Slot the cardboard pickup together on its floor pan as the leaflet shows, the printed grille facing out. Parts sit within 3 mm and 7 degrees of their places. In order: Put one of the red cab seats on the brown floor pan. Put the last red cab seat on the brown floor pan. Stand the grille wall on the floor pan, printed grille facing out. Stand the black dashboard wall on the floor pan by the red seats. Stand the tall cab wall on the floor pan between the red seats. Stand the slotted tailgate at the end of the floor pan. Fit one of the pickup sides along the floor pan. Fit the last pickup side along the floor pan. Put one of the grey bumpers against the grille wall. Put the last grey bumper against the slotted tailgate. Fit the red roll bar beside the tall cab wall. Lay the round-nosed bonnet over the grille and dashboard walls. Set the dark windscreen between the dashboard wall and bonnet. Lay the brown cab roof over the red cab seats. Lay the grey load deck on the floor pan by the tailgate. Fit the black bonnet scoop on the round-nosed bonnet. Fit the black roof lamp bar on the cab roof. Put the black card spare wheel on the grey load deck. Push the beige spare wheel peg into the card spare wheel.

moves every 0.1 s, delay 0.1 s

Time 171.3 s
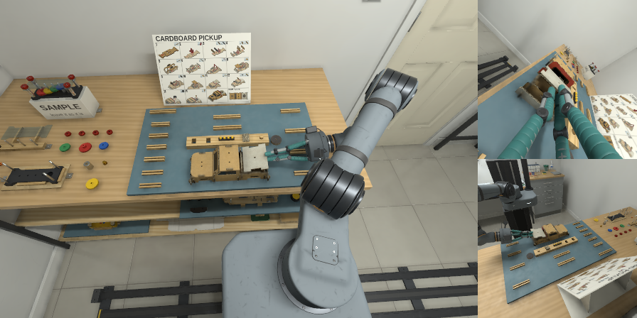C557 R526666362403525493475403498009e591590358

hold
hold
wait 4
R500501500
R499503500499499499500
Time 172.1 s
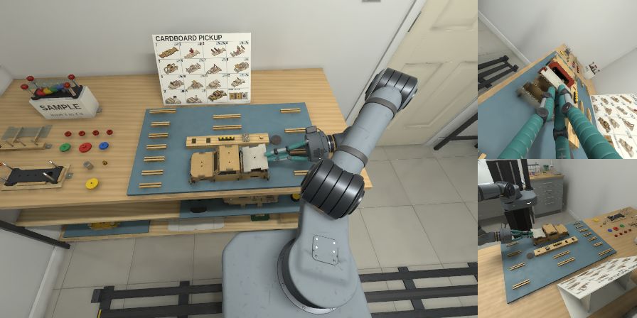C557 R526666362403525493475403498009e591589358

R499504500499499498500
R498504500500499498500
R499504500500499499500
R499504500
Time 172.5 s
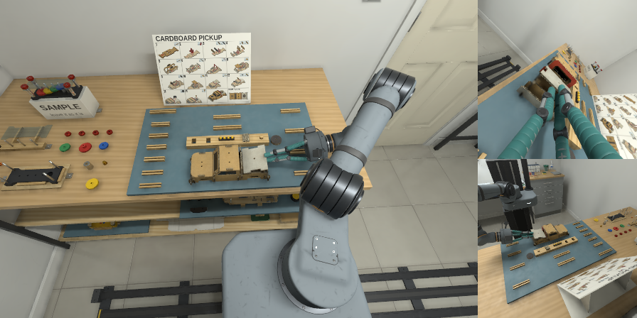C557 R526668362404528492473404499009e590590359

R500504500
R500505500
R501505500
R501505500
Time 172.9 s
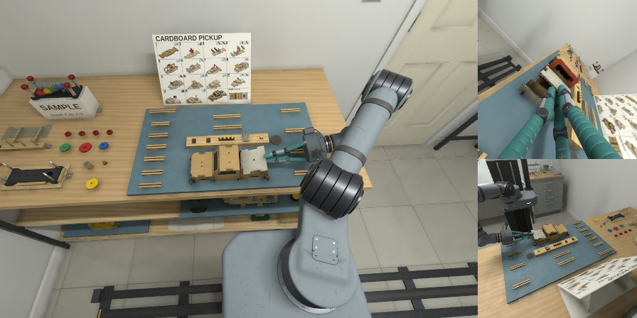C557 R526670362404527491473404499009e590592359

R501505500
R501506500
R501506500
R501506500
